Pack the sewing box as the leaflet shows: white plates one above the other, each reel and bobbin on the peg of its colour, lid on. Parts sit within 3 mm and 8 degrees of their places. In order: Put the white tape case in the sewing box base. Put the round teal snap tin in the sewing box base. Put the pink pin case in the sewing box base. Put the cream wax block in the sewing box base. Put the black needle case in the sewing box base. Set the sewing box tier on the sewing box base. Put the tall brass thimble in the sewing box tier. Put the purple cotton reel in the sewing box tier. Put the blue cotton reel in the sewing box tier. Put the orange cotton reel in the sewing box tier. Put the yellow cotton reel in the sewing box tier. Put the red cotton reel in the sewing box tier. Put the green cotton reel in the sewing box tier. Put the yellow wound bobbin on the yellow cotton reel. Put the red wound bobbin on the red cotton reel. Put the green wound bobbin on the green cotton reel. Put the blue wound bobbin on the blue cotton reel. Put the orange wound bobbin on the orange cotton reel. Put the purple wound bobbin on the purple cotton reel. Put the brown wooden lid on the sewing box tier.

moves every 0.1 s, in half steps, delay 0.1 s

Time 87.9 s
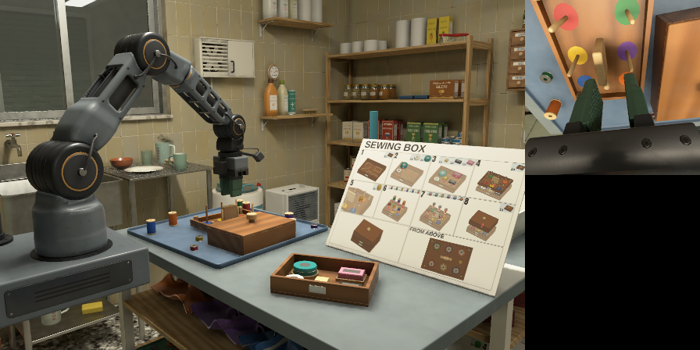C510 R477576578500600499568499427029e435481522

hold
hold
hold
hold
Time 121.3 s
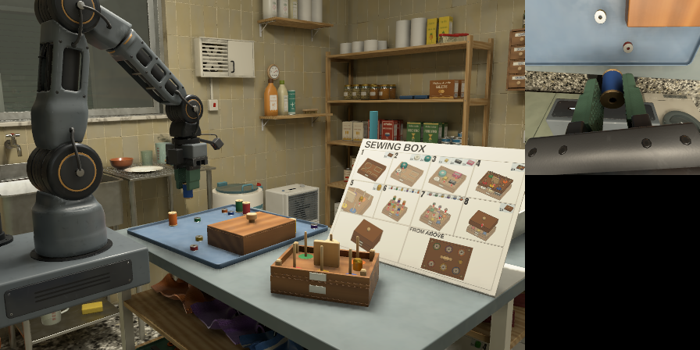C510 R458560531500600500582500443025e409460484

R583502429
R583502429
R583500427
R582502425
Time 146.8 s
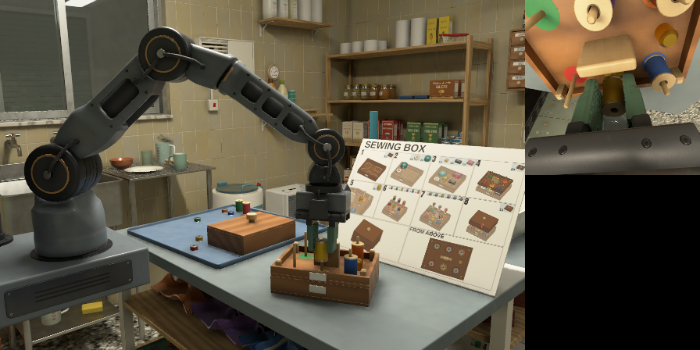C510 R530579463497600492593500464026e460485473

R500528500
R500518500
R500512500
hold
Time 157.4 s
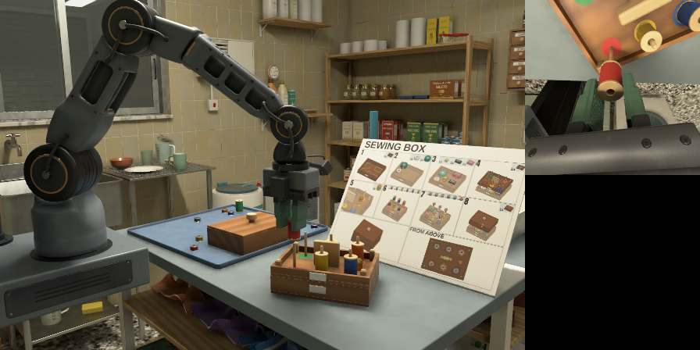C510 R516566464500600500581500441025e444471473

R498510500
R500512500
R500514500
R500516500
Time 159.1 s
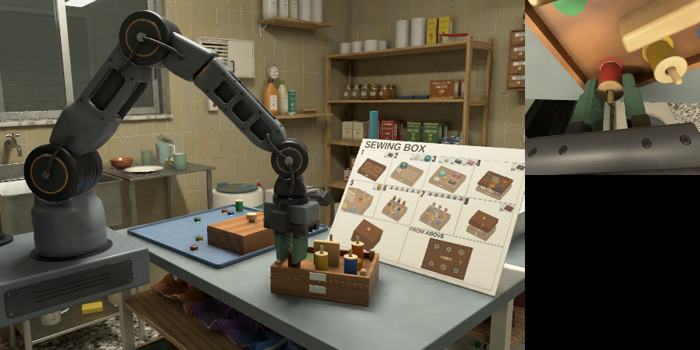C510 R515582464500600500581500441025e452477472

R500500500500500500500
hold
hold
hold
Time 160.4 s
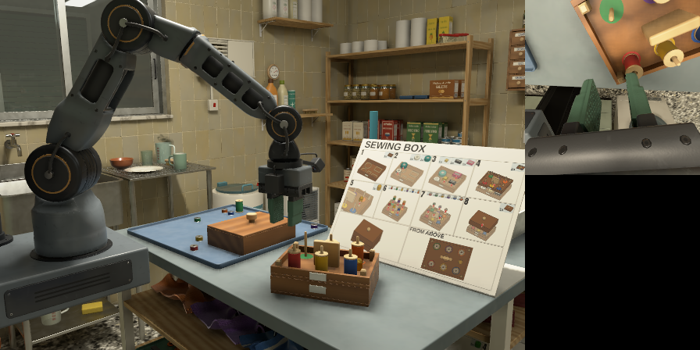C510 R512565480501600501582500443036e440469478

R476492609502496500500
R477496611
R477500611502498500500
R477502611502496500500
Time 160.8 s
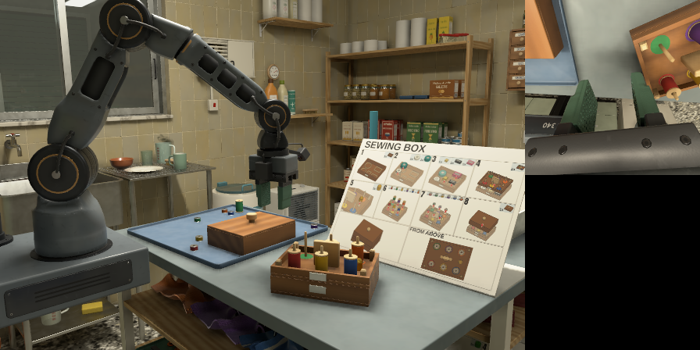C510 R507563503501600501583499444042e437467486

R474502610
R476500609504498499500
R477500611504498499500
R476502609502496500500
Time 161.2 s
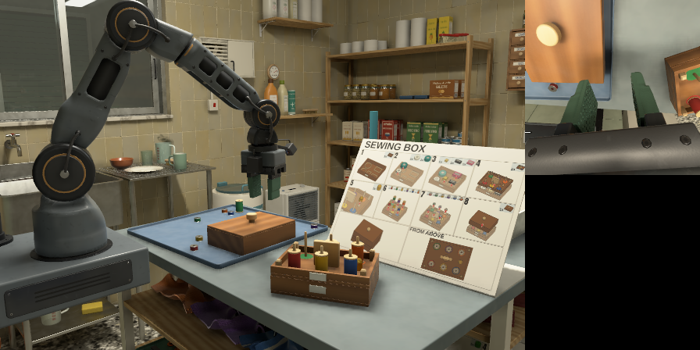C510 R501563526502600503584500446042e436468494

R474502610502496500500
R477502611502496500500
R476500609
R476500609502496500500
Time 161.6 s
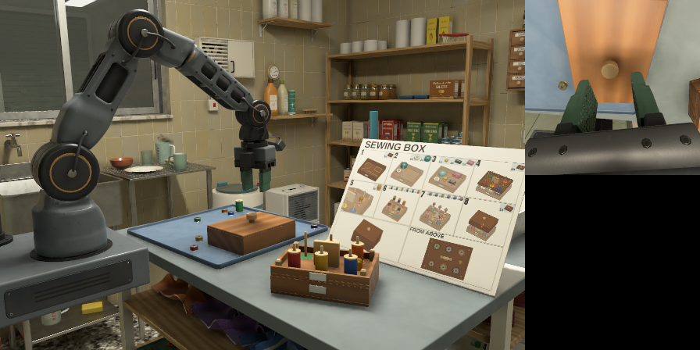C510 R496563550502600503586500448042e436472504

R476500609503496497500
R477502611
R477502611502498500500
R477502611502496500500
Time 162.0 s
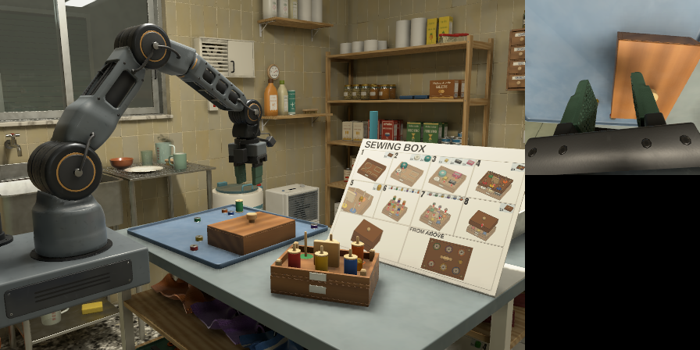C510 R491564574503600504587499450042e437478515

R476502609504496499500
R476504609
R477510611504498499500
R478520607502496500500
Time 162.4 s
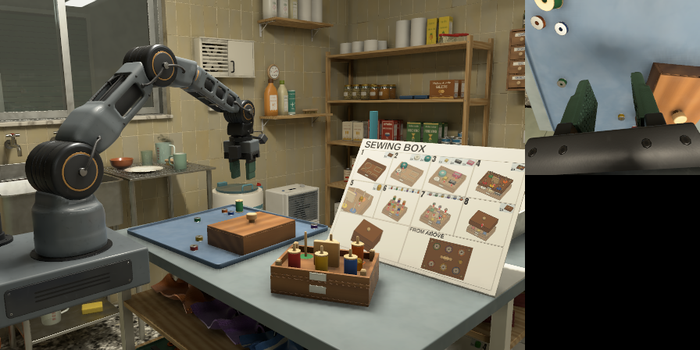C510 R485564597503600506588500452042e437488528

R479532603502496500500
R481554592
R485570575504498499500
R492572549504496499500
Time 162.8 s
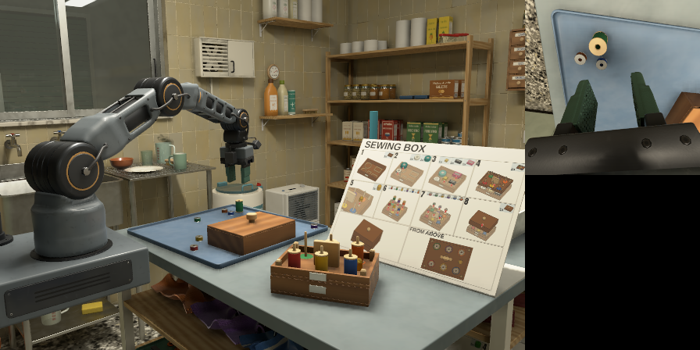C510 R481575617503600507589500454042e438507541

R497560523
R499538506
hold
hold
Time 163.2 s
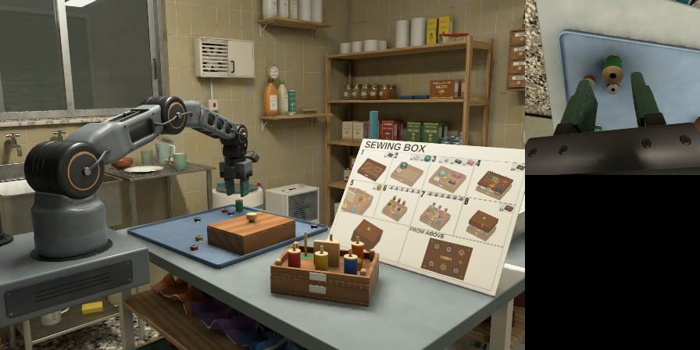C510 R480583620504600508589500455042e439514544

hold
R502514500
R502528500
R502536500
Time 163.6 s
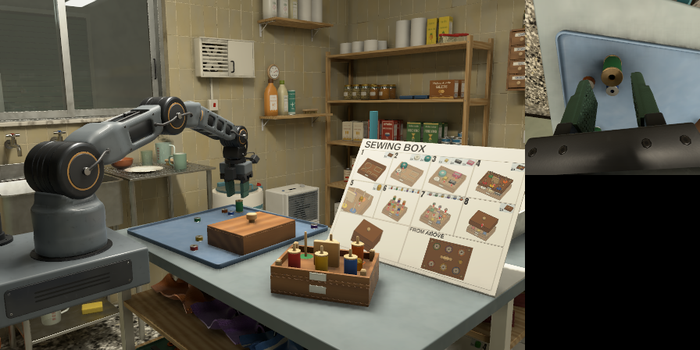C510 R480586620503600508589500455042e439515544

R500532500
R500530500
R500526500
R500516500
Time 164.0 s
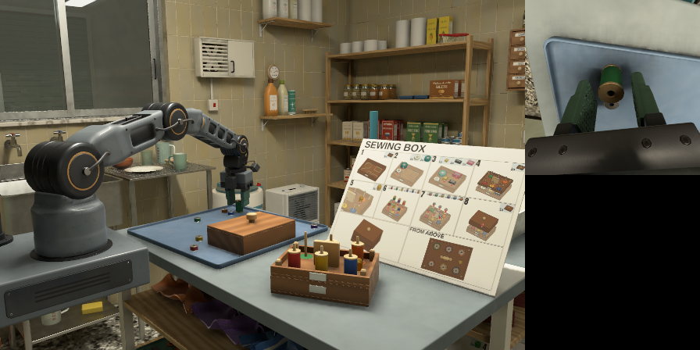C510 R480593620504600508589500455042e439519545

hold
R500500500
R500500500500500500480
hold
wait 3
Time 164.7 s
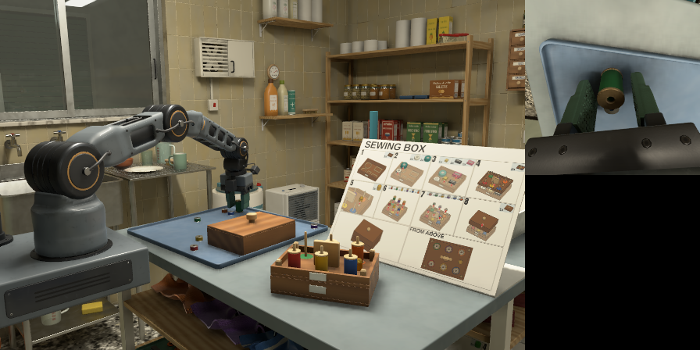C510 R480593620504600508589500455040e439519545

hold
hold
hold
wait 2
R500478500
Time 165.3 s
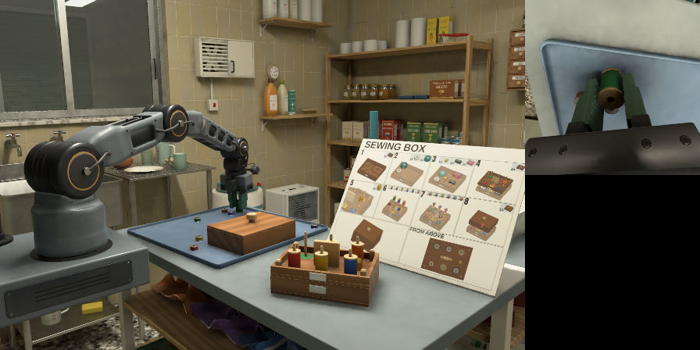C510 R480593620504600508589500455025e439519545

R502452498
R503426487500496500500
R509412474500494500500
R514412452500492500500
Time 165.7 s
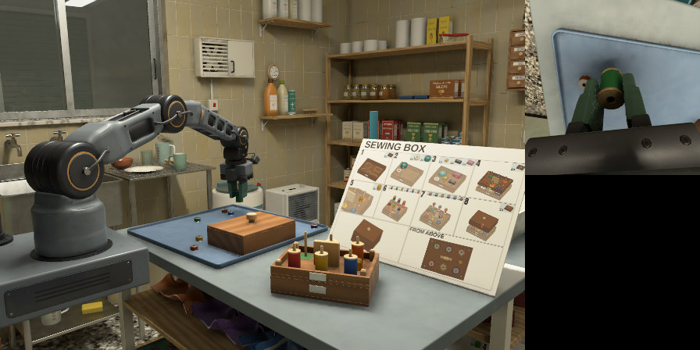C510 R481579617504600508590500457025e439509541

R520424432500492500500
R527442415500494500500
R531460405498494500500
R532478401498492500500
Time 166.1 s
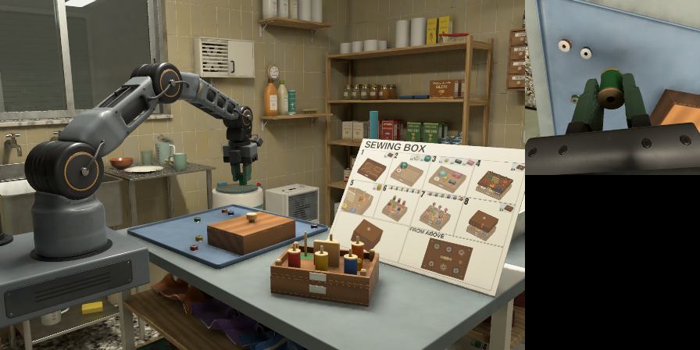C510 R487566600503600509592500462025e439491530

R534488399498492500500
R533494397500494500500
R533498397500494500500
R533500397498492500500
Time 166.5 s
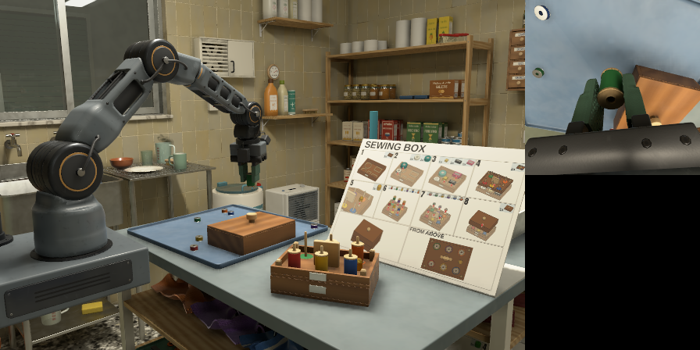C510 R494565579503600509594500467025e439480517

R533500397498492500500
R533500397500494500500
R531500397500494500500
R532500399498492500500
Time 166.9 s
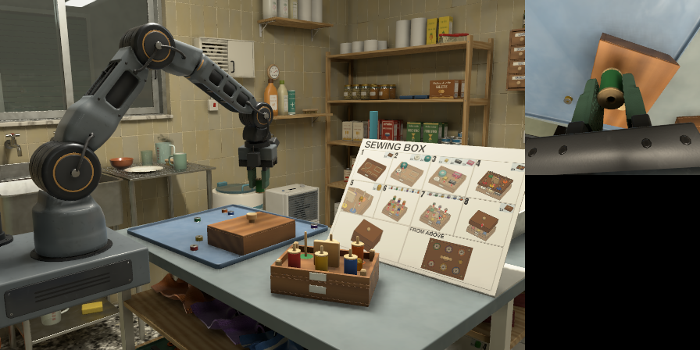C510 R501565556502600509596500472025e440475507

R534500399498492500500
R533500397498494500500
R533498397500494498500
R534500399500494498500
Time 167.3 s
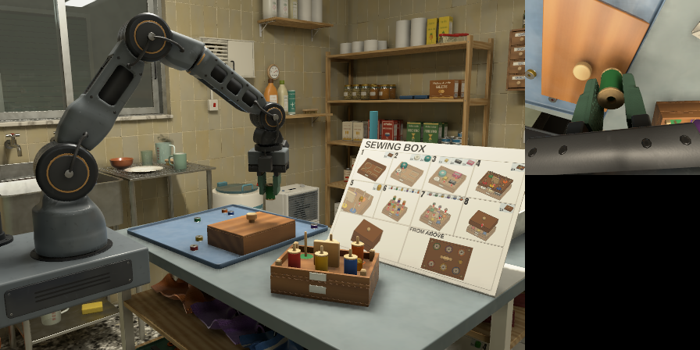C510 R508565534502600509597500477025e441472497

R533500397500494500500
R534500399498492500500
R532500399498492500500
R532500399498494500500
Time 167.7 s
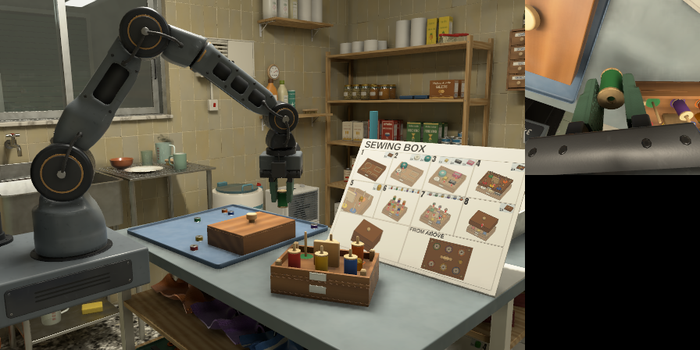C510 R515565512502600509598500483025e444472489

R533500397500494500500
R533500397500492500500
R531504405500492500500
R525512425
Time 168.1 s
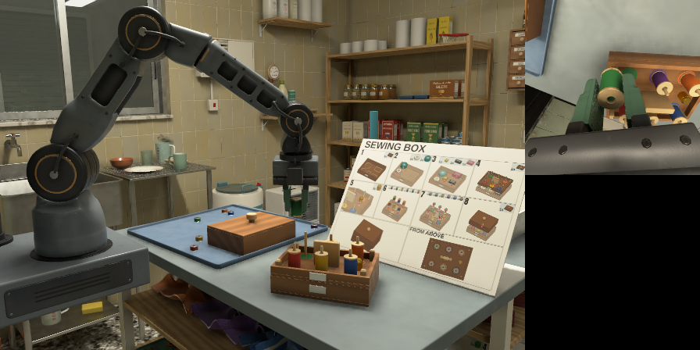C510 R522565491501600510599500488025e448474481

R518520449498496498500
R509514474498498498500
hold
R500500500
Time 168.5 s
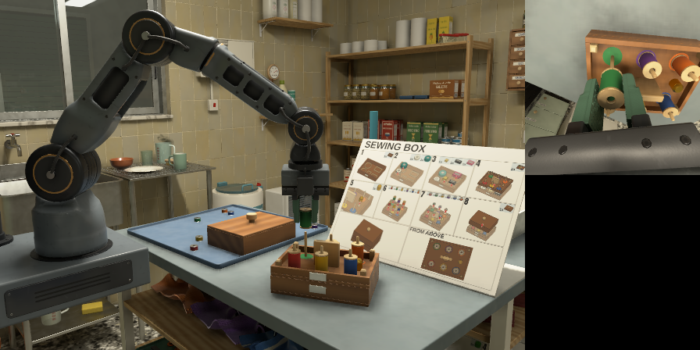C510 R524568483501600509599500489025e450475478

hold
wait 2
R500502500
R500506500
R500512500
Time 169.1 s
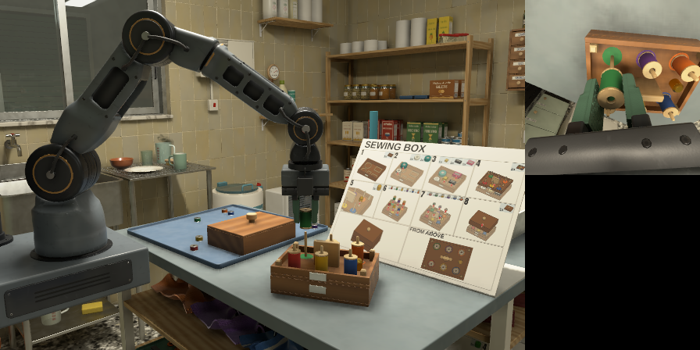C510 R524568484501600509599499489025e450476478

R500514500
R500514500
R500514500
R500522500
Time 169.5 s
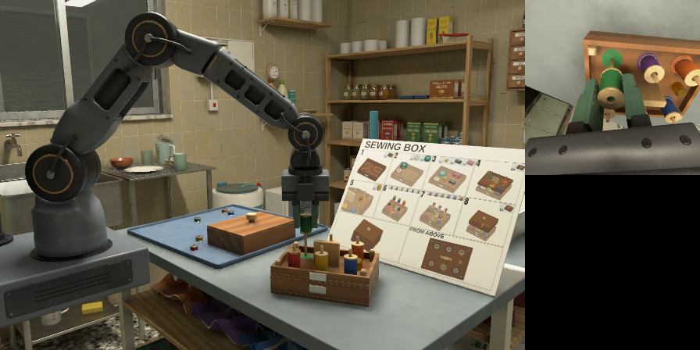C510 R524571484501600509599500489025e452477479

R500532502
R500540500
R500542500
R500534500
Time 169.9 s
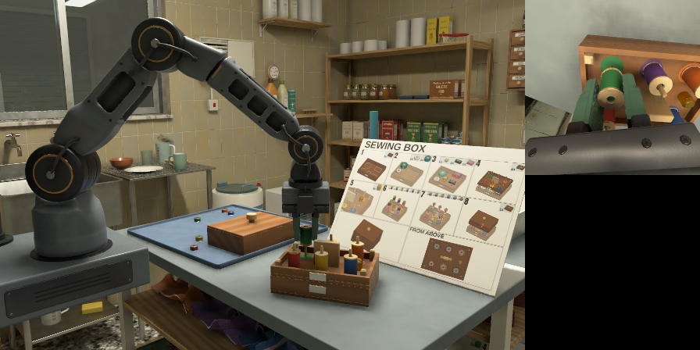C510 R524579484501600509599500489025e455480479

R500526500
R500518500
R500512500
hold
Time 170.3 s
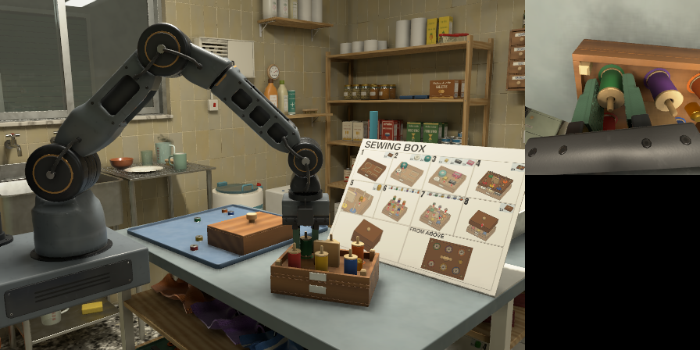C510 R524584484501600509599499489025e457481479

hold
R500500500500500500510
R500500500500500500507
hold
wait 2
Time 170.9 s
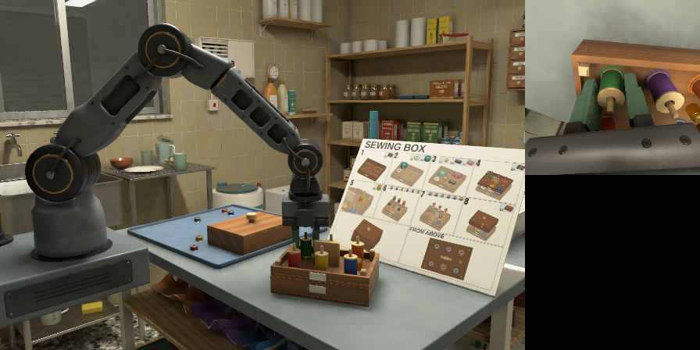C510 R524584484501600509599499489032e457481479

hold
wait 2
R500478500
R498452502
R490428510500502500500
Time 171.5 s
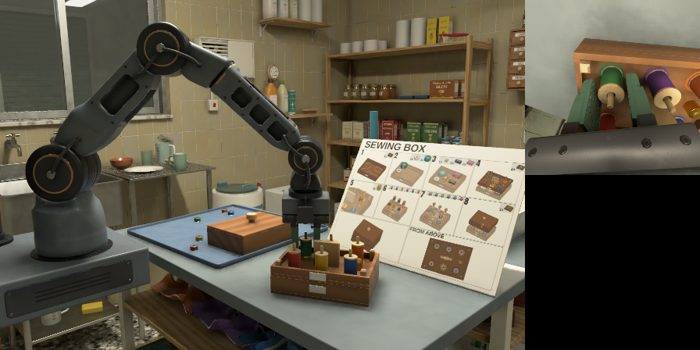C510 R524579484502600509599499489032e455479479

R476418522498506500505
R454432543498508500500
R433456561498510500500
R426476573498510502500
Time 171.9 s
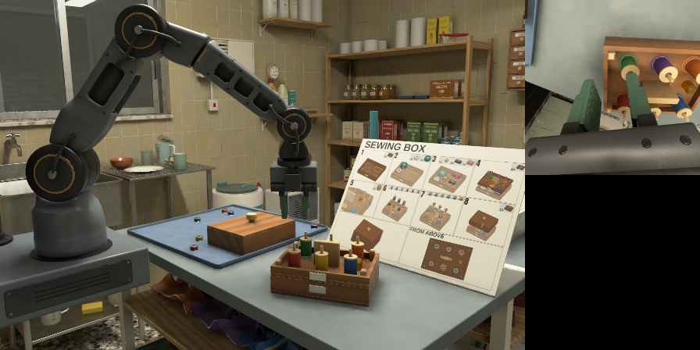C510 R515565492502600507599499484036e442470482

R422486576497510503500
R420496574497510503500
R420498574498510500500
R420500574498512500500
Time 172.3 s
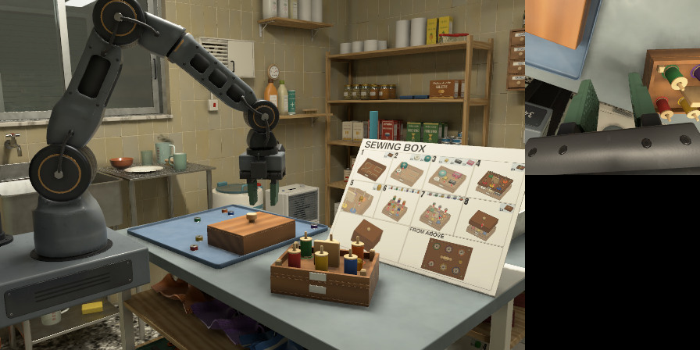C510 R498563508502600505597499476037e430465486

R420500576498512502500
R420502576498510502500
R420504576498510502500
R420508576498510502500
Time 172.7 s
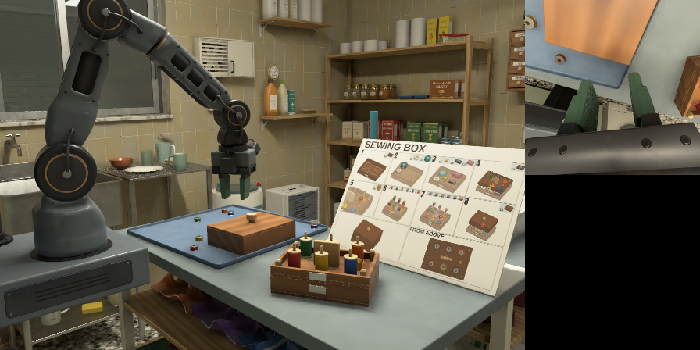C510 R481563524502600503595499468037e422462489

R420514576498510502500
R423528572498510502500
R429542568500510500500
R439564558500512502500
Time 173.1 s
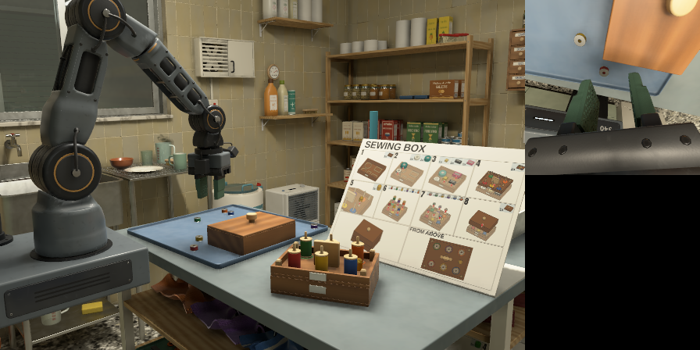C510 R465569540501600501592499461037e419463495

R452578545498510502500
R471578529498508502500
R486564513500506502500
R495536503
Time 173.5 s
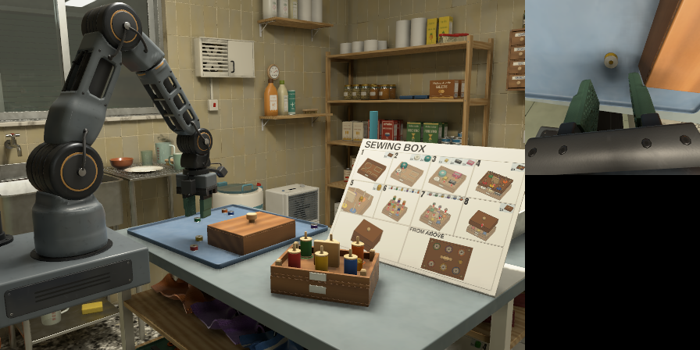C510 R458584546500600500590500456037e425467506

R498512500500502500500
hold
hold
R504514501
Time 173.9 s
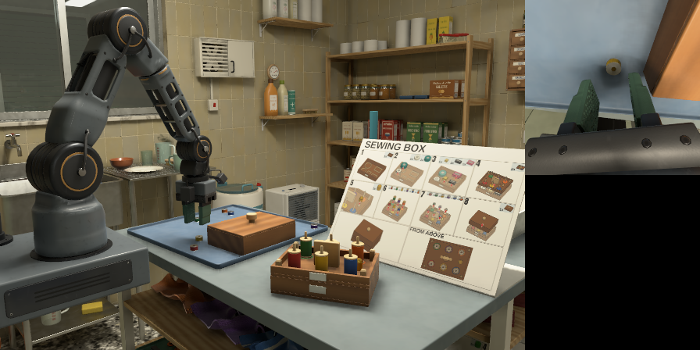C510 R457586546500600500589500455037e425468507

R507528503
R505540503
R502546500
R500540498
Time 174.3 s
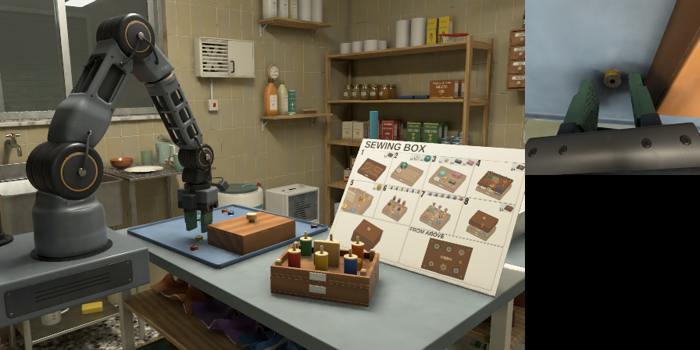C510 R458593547500600500589500455037e430472511

R500530500
R500516500
hold
R500500500
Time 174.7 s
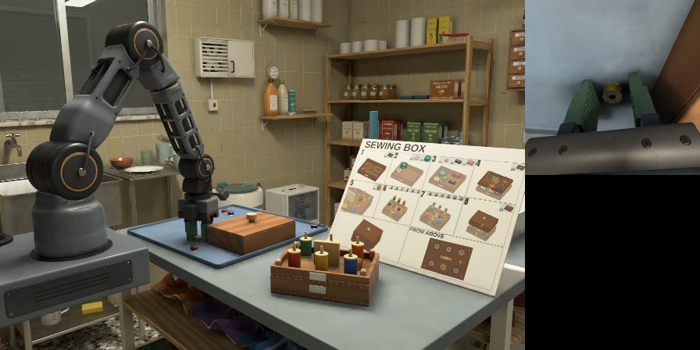C510 R458598547500600500589500455037e432474514

R500500500500500500479
hold
hold
hold
hold
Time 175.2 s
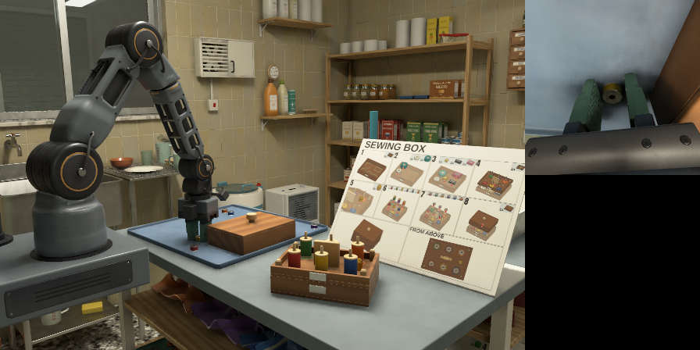C510 R458598547500600500589500455021e432474514

hold
hold
hold
R500476500
R502448500
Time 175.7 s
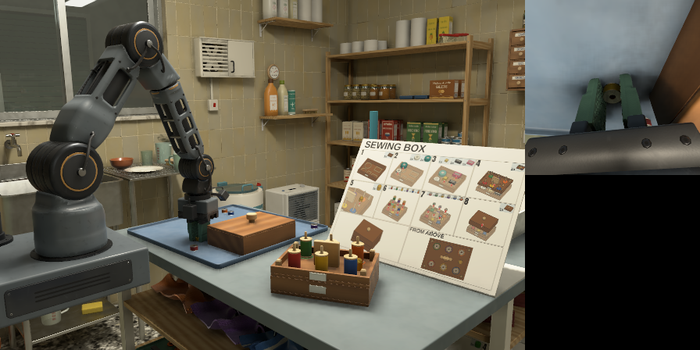C510 R458596547500600500589500455020e431473513

R505420495
R511408485500502500500
R529412465500504500500
R547426443500506500500
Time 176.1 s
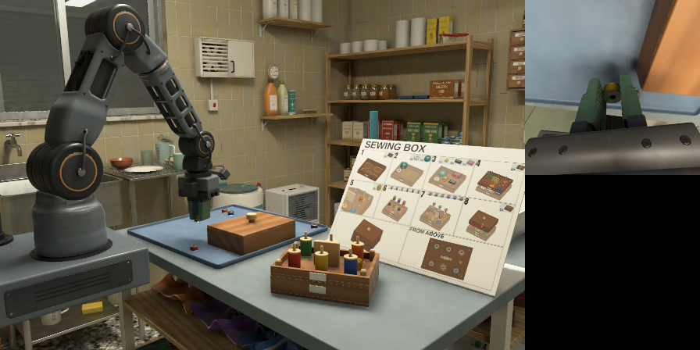C510 R461578543501600500589500454020e423465501

R560448428
R567466420498504500500
R570482417498504500500
R572492415498504500500
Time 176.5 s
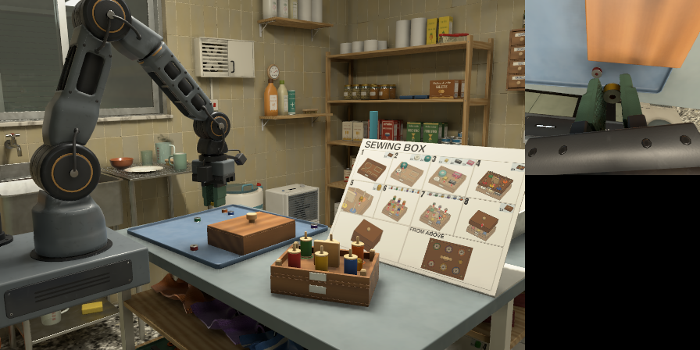C510 R475569527500600501587500451020e422463492

R573498413500504500500
R573500413500506498500
R573500413498506498500
R571502413
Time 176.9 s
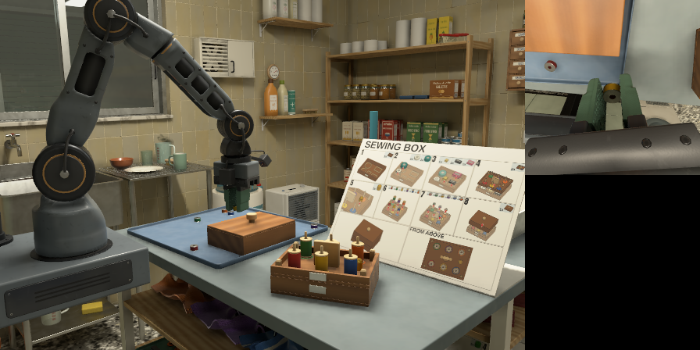C510 R490569509500600501585500448020e429464487

R573502413498504500500
R573502413500506500500
R573502413
R571502413500504498500
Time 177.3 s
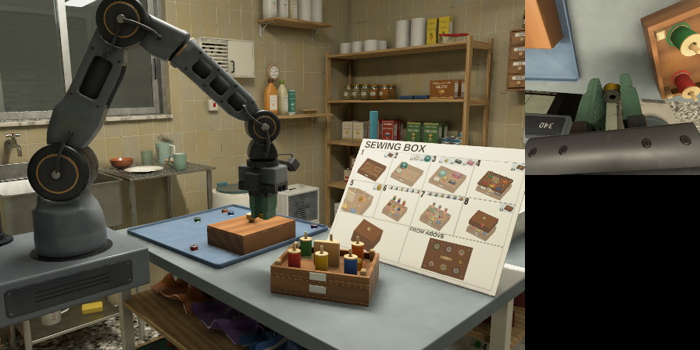C510 R506569490500600501584501445020e438468482

R573502413498504498500
R573502413498504500500
R574504415500504500500
R570506417500506498500
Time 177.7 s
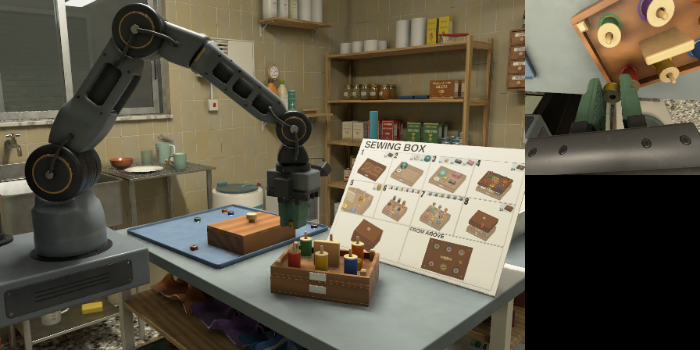C510 R521569472500600501582501443020e449475475

R556514435
R537520455
R519516475
hold
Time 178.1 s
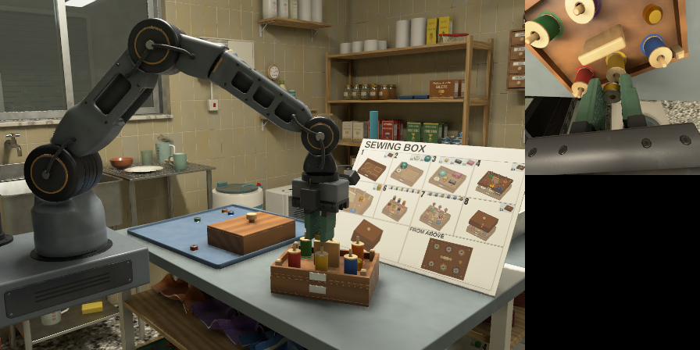C510 R530572462500600500581500441020e456481471

R500502500500502500500
hold
hold
R500504500
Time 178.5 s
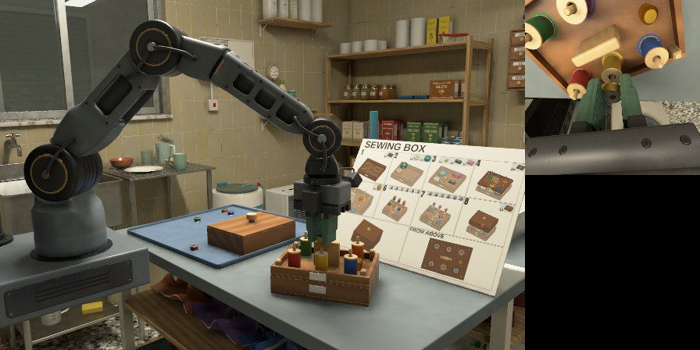C510 R530572462500600500580500441020e456481471

R500506500
R500510500
R500512500
R500514500
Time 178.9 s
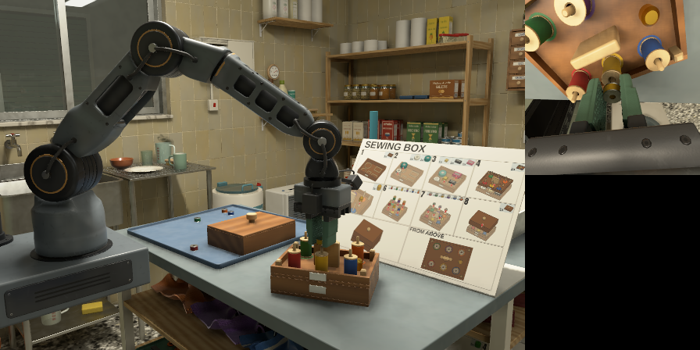C510 R530574461500600500580500441020e457482471

R500512500
R500512500
R500514500
R500514502
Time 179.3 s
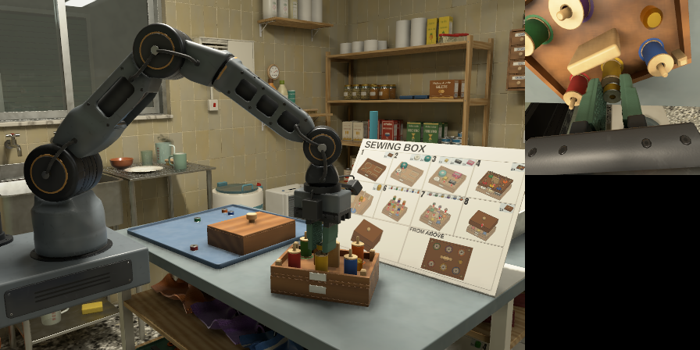C510 R530577461500600500580500441020e458483471

R500510502
R500504500
R500502500
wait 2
R500502500500500500510
R500502500500500500507
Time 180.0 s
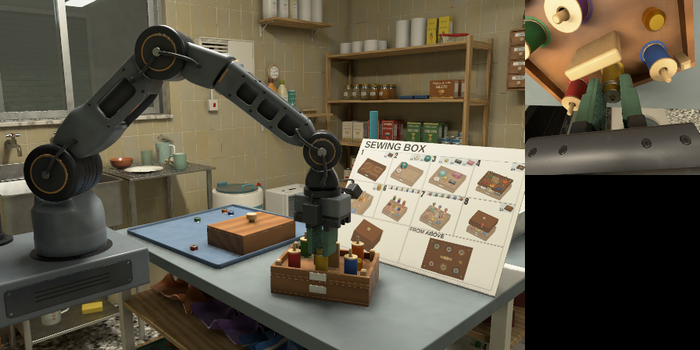C510 R530578462500600500580500441020e459483471

hold
hold
hold
hold
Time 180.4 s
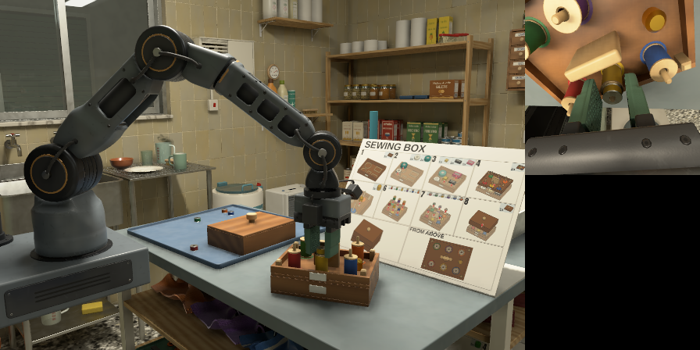C510 R530578462500600500580500441027e459483471

hold
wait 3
R498478502
R493454506
R471444527
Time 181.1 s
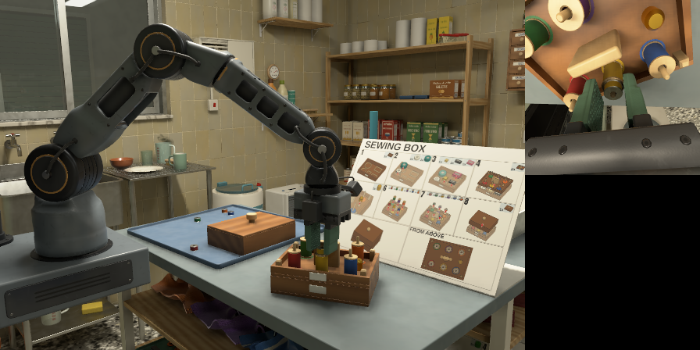C510 R530574462501600500580500441027e456481471

R447448548500498500510
R430460564
R421476570
R419490572
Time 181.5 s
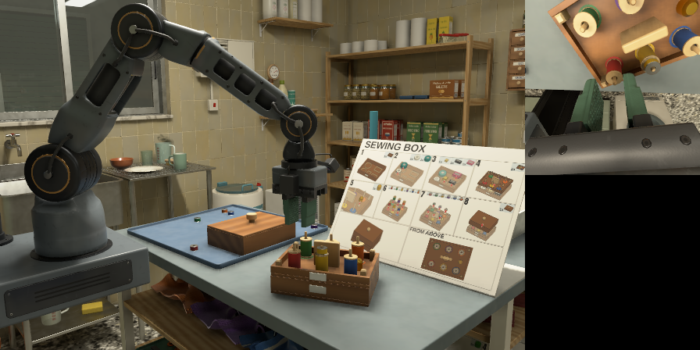C510 R516565474501600500581499441027e443471477

R418496575
R418500575500498502500
R416500577
R416500577
